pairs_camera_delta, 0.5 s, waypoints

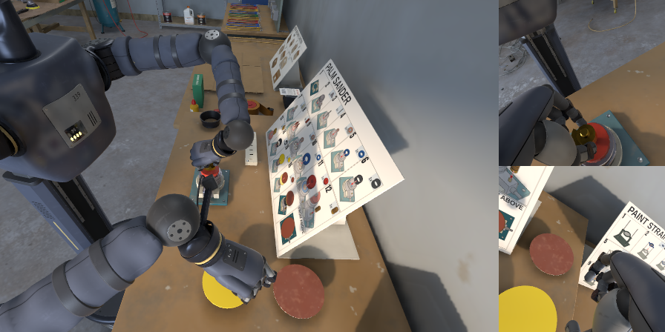R -14 223 490, -6 71 70, 98 19 -10, 38, tips 15 11 114, 15 84 115, 6 43 74, -10 40 66, -21 39 59. L -125 -12 776, 1 44 90, 99 12 -7, 12, tips 15 -28 124, 15 -65 125, 7 -45 63, -10 -43 56, -22 -42 51. Base. Camera 656, 6 -71 -70

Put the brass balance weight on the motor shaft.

R: position x=+0 y=+0 z=+0 rotation rx=-0.2 ry=-0.2 rz=-0.4 grip=+1 thumb thumb_x=+0 thumb_y=+0 thumb_z=+0 index index_x=+0 index_y=+0 index_z=+0 middle middle_x=+0 middle_y=+0 middle_z=-1 ring ring_x=+0 ring_y=+0 ring_z=-1 little little_x=+0 little_y=+0 little_z=+0 | L: position x=-1 y=+9 z=+10 rotation rx=+0.0 ry=+0.0 rz=+0.0 grip=-12 thumb thumb_x=+2 thumb_y=-17 thumb_z=-5 index index_x=+3 index_y=+17 index_z=-6 middle middle_x=+0 middle_y=+0 middle_z=+0 ring ring_x=+0 ring_y=+1 ring_z=+1 little little_x=+0 little_y=+0 little_z=+0 | base forward=+0 left=+0 turn_left=+0.0
